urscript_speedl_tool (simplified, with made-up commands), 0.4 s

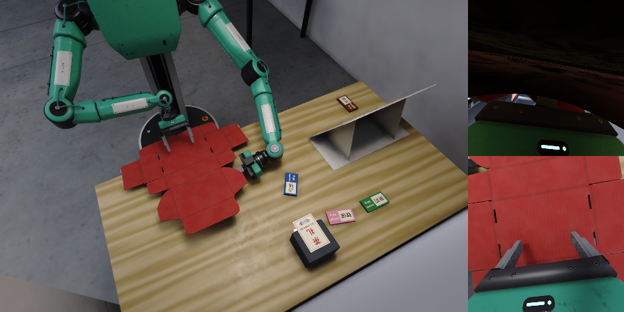R -268 960 709, 26 79 -56, -90 -1 -43, 100. L -47 957 538, -88 22 -42, 43 0 -90, 0. Base. Camera 1777, -3 83 55, 100 3 0

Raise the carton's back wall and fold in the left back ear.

right: speedl(in_tool([0.048, -0.026, 0.084, 0.05, 0.18, -0.07]), a=5)
right: rq_move(23)
left: speedl(in_tool([0.000, 0.000, -0.001, 0.00, 0.00, 0.00]), a=5)
left: rq_move(255)
set_base([0.000, 0.000, 0.000])
